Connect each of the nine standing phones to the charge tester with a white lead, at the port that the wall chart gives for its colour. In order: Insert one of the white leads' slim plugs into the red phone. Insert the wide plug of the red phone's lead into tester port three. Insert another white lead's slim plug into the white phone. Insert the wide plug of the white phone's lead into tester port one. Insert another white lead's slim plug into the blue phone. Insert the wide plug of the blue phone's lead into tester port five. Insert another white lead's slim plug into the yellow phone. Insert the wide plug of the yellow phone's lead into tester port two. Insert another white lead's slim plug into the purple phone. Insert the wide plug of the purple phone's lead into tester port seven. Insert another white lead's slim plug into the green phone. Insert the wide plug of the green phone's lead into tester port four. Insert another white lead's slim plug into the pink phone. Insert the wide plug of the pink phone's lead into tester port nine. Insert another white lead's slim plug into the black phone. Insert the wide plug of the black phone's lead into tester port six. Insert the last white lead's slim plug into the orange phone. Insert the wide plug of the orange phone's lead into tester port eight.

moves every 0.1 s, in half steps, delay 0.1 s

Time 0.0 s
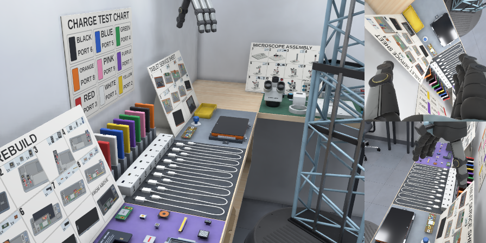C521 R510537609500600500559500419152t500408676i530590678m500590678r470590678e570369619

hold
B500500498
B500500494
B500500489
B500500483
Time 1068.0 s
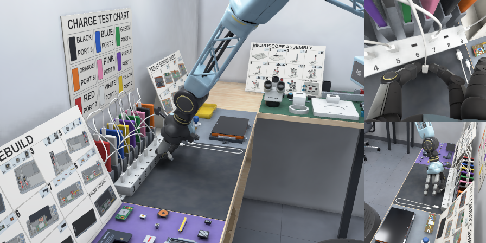C521 R489637525473586543560480577015t500480676i530623658m500518678r470625657e561488445

Rt500501500m500499500
Rt500508497i500499500m500488495r500497503
Rt500515493i500496504m500476489r500493506
Rt500520490i500492506m500469484
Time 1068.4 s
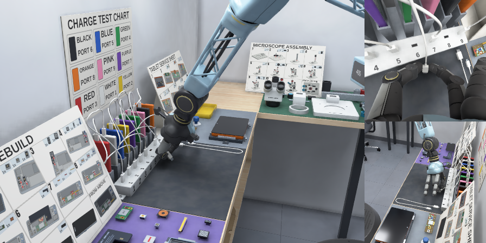C521 R489637525473586543560480577012t500482676i530621660m500517678r470624658e561488445

Rt500519491i500492506m500471485r500492506
Rt500519491i500492506m500470485r500492506
Ri500492505r500492506
R502498499i500492505r500492505
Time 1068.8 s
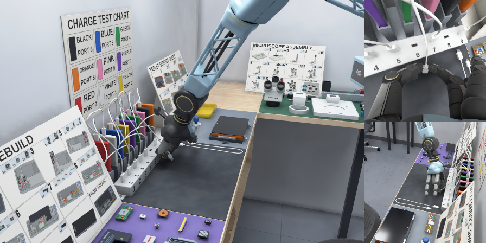C521 R489637525473586543560480577010t500483675i530612667m500516677r470614666e561488445

R502494499i500493504r500492505
R500488500i500492504r500492505
R503478501t500518492i500493504r500492505
R506474499i500493503r500493504
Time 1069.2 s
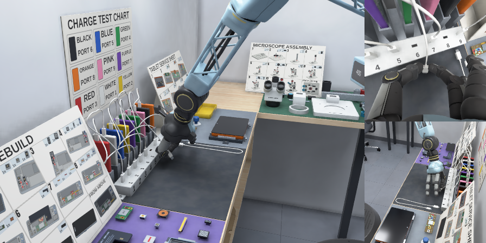C521 R489635525472586543560480577010t500483675i530602673m500516677r470605672e561487445

R505480497i500494503r500496502
hold
Ri500497501r500498501
hold
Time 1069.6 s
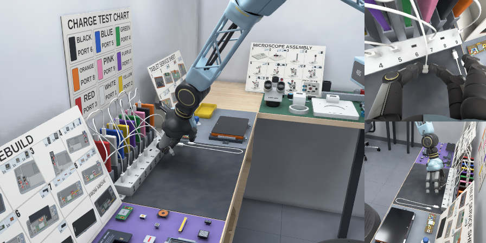C521 R490631524472586543560480577010t500483675i530596676m500516677r470599675e563483444

hold
hold
hold
R507484501504492511500t500521491m500467483r500499500
R514468497507484524500t500522490m500464481
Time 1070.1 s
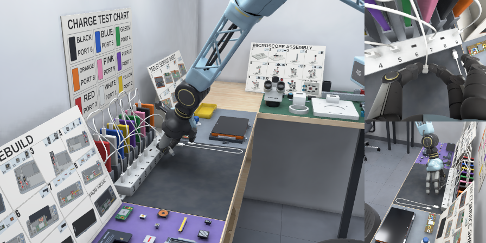C521 R489631524471585543560481578010t500483675i530594676m500516677r470598675e563484444

R514462497505482529500t500522489m500464480r500499500
R507468496505482529500r500498501e496440578
R500478496508482530500e492468562
R499484494506482531500e486488552
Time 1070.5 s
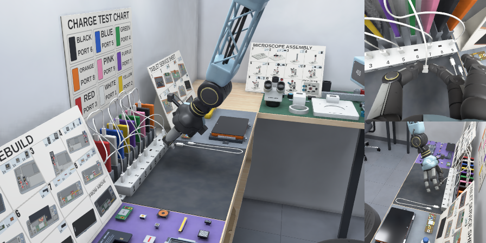C521 R491624524449575542552488584009t500484675i530594676m500516677r470596676e563469458

R493488499506482531500
R488492500506482531500
R484498500506480531500
R480502502506480531500
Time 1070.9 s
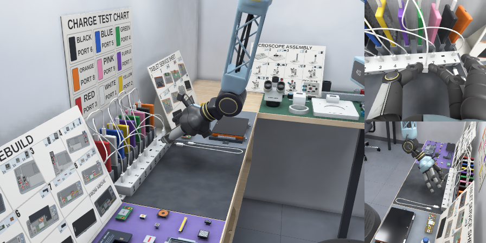C521 R489621523429559538543494590009t500484675i530594676m500516677r470595677e560470465

R477504508506482531500
R476506507505482529500
R485506506504488519500
hold
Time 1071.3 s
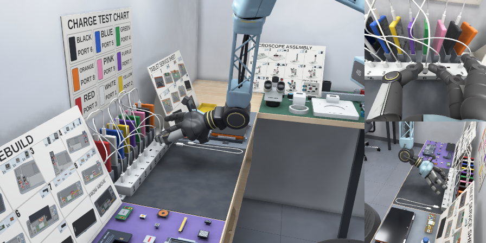C521 R484621524414542530532498595009t500484675i530594676m500516677r470595677e554481469

R498500501
hold
hold
hold
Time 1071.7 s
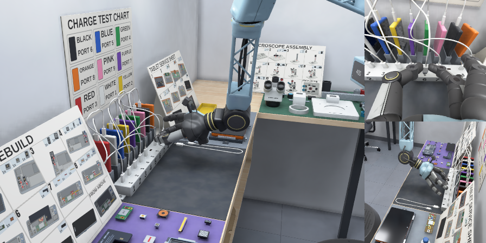C521 R483621524413540529531498595009t500484675i530594676m500516677r470595677e552483470

Ri500512494m500463480r500514492
Ri500515492r500515492
Ri500515492r500515492
Ri500514491r500514490
Ri500514490r500513490
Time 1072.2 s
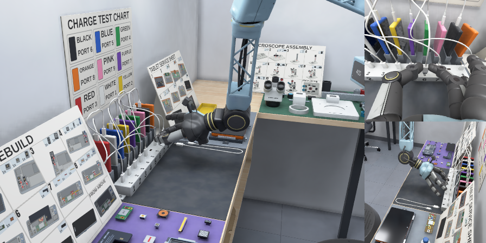C521 R483621524413540529531498595009t500484675i530608669m500516677r470609669e552484470

Ri500513490
Ri500510492r500510491
Ri500507494
hold
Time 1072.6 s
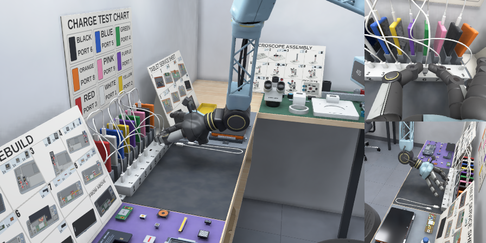C521 R483621524413540529531498595009t500484675i530623658m500516677r470622659e552484470

hold
R486504503503504501500
R473510509504506500500
R468516509504506500500e494524490
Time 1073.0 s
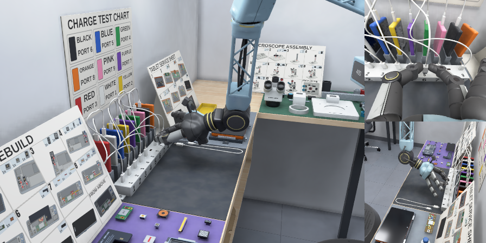C521 R482621524413540531532497595009t500484675i530626655m500516677r470626655e552484469

R471518510e493524495
R476516507e494518501
R485512506e495514503
R493506504
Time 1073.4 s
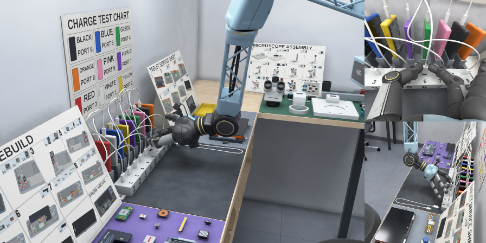C521 R476625526414539534535495594009t500484675i530626655m500516677r470626655e551489469

hold
hold
hold
hold
R502502499500494500500
